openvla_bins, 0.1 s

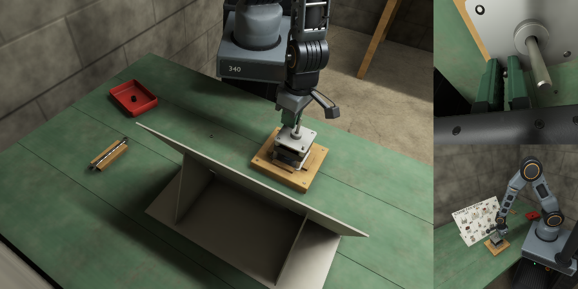R 190 -64 803, -1 67 74, -65 56 -52, 9. Base. Camera 1465, 1 -67 -74

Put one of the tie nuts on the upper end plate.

128 128 128 128 129 128 0 128 128 128
